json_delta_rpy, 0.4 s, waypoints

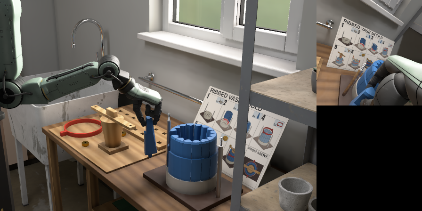R 392 -311 232, 12 1 -99, 69 -72 7, 10, tips 19 35 149, 21 74 150, 8 54 76, -14 52 68. Camera -701 -1155 814, 75 56 -35, 59 -80 0

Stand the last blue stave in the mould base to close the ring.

{"arm": {"position": {"x": -36.9, "y": -54.3, "z": 3.4}, "rotation": {"roll": -0.3, "pitch": 0.5, "yaw": -0.5}, "grip": 0.00, "thumb": {"thumb_x": 4.0, "thumb_y": 21.0, "thumb_z": -6.0}, "index": {"index_x": 3.1, "index_y": -20.4, "index_z": -7.0}, "middle": {"middle_x": -0.1, "middle_y": 0.0, "middle_z": 0.8}, "ring": {"ring_x": 0.0, "ring_y": 0.1, "ring_z": 0.0}}}
